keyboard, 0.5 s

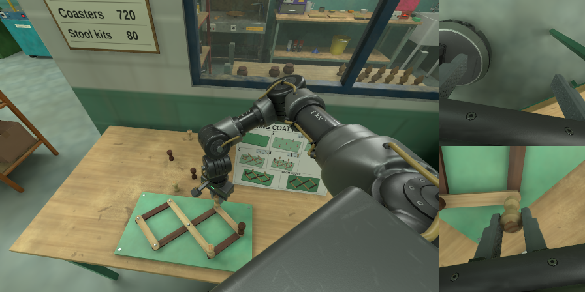R -8 654 350, 0 100 0, -79 0 61, 25. L -530 606 -77, 0 100 0, -63 0 78, 110. Base. Camera 770, 0 72 69, 100 0 0

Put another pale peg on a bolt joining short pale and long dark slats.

R> f18 x25
